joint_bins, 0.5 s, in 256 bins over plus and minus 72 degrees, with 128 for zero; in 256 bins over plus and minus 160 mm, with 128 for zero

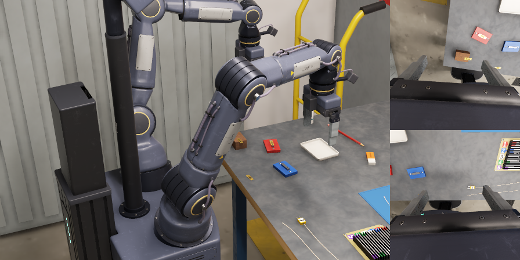R joints -12 18 5 84 -21 84 20, 457 -184 225, 0 0 -100, 0 -100 0, 110. L joints -10 17 0 85 -20 81 13, 461 226 210, 0 0 -100, 0 -100 0, 110. Torso joints 442. Camera -431 -1459 1108, 33 80 -49, 91 -40 -4

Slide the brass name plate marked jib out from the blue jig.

122 127 127 136 129 124 151 153 128 128 128 128 128 128 128 255 128
